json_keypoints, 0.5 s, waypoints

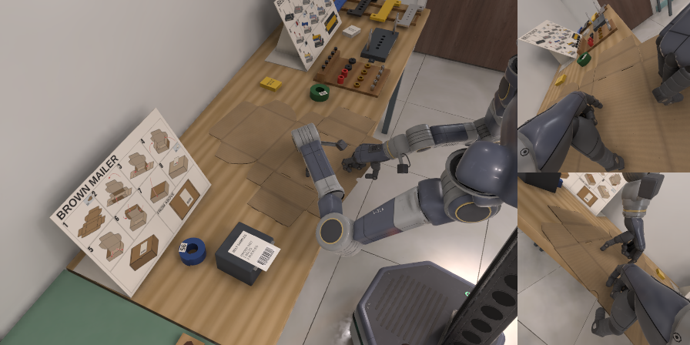R 394 -16 -1, 17 6 -98, 92 34 18, 27, tips 16 18 107, 16 76 107, 6 44 74, -10 40 66, -22 39 59. L 547 26 14, 3 -1 -100, -43 90 -2, 70, tips 17 14 122, 15 -100 125, 6 -43 75, -10 -40 66, -22 -39 60. Base. Camera 66 928 1063, 41 -54 -74, -80 -59 -2
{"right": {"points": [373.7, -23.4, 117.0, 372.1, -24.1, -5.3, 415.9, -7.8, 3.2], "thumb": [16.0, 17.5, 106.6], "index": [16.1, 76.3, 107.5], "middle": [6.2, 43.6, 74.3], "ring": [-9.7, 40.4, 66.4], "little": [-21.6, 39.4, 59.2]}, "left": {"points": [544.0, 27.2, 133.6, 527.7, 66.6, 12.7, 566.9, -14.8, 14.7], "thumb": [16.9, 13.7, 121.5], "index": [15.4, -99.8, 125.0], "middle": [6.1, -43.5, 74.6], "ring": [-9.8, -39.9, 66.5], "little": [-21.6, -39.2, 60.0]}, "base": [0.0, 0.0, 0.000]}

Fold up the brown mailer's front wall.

{"right": {"points": [385.9, -22.8, 119.2, 383.9, -23.3, -3.1, 427.6, -7.1, 5.3], "thumb": [15.6, 17.7, 106.6], "index": [15.7, 76.4, 107.5], "middle": [6.2, 43.6, 73.6], "ring": [-9.7, 40.5, 66.5], "little": [-21.5, 39.4, 59.1]}, "left": {"points": [540.7, 27.7, 110.7, 525.7, 61.4, -9.5, 558.2, -6.0, -9.1], "thumb": [18.9, 7.7, 122.5], "index": [16.1, -91.5, 126.7], "middle": [6.0, -43.8, 74.8], "ring": [-9.8, -40.5, 65.7], "little": [-21.4, -39.2, 60.0]}, "base": [0.0, -0.1, 0.000]}
